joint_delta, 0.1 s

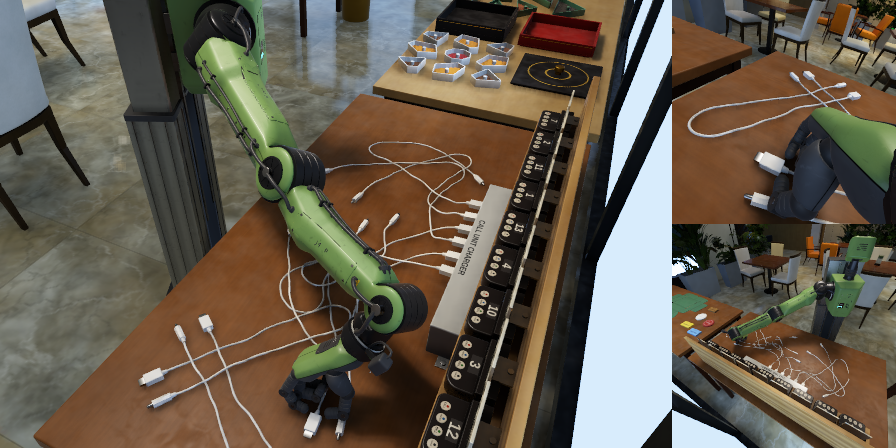R joints 49 57 20 -102 148, 280 -740 802, -2 -35 -94, -96 26 -8, 13, tips 17 27 106, 17 67 108, 6 43 74, -10 40 66. Torso joints 593. Base. Camera 312 -1152 1536, -1 76 -65, 100 2 1

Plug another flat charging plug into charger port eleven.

R505508493519495501t500500500i500500500m500500500r500500500 T495 B500500500
